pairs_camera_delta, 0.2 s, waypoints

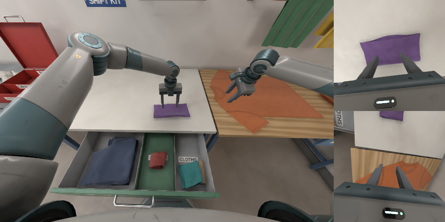R 360 -85 663, 1 37 93, 0 -93 37, 50. L 20 -36 765, 0 66 75, 100 -4 3, 80. Base. Head 0 49. Camera 796, 0 -66 -75

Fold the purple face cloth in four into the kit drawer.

R: position x=+0 y=+0 z=+0 | L: position x=+0 y=+16 z=+19 rotation rx=-0.1 ry=-0.4 rz=-0.3 | base forward=+0 left=+0 turn_left=+0.0 | head pan=+0.0 tilt=-0.1
